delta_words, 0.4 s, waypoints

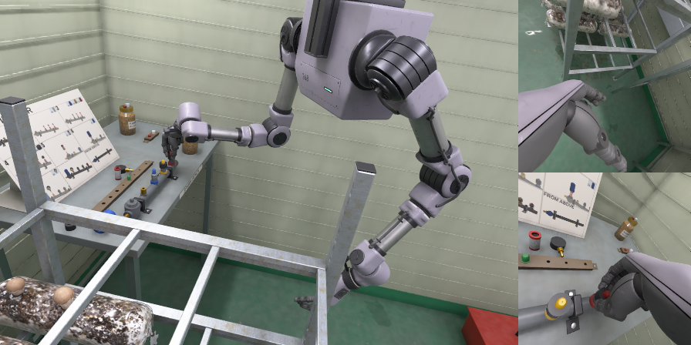R -267 587 1132, 0 100 0, -66 0 75, 18, tips 15 31 124, 22 63 125, 5 65 125, -12 42 56, -28 40 51. L 255 788 741, -57 44 70, 34 -64 69, 96, tips 15 12 123, 26 -105 124, 5 -106 125, -16 -106 122, -40 -102 103. Base. Camera 1546, 6 48 88, 99 -13 0

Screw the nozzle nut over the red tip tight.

R right 1 up 1 away 3 tipaway 1 cw 11 close 15t504535483i499483493m500481491r500500500l500499501 L away 1 tipaway 0i500500500m500500500 B500500500
